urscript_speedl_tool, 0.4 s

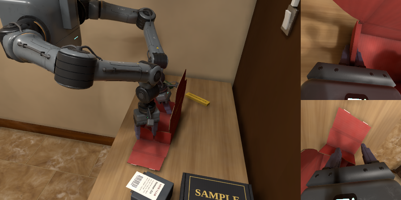R 10 684 740, 0 100 0, -94 0 -34, 62. L 138 773 1023, 39 91 -13, -30 -1 -95, 14. Base. Camera 797, 2 57 82, 100 -4 0

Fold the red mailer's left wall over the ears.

speedl(in_tool([0.060, 0.051, 0.001, 0.00, 0.00, -1.14]), a=5) # right
rq_move(88) # right
speedl(in_tool([-0.001, -0.099, 0.001, 0.00, 0.00, 0.00]), a=5) # left
rq_move(229) # left
set_base([0.000, 0.000, 0.000])
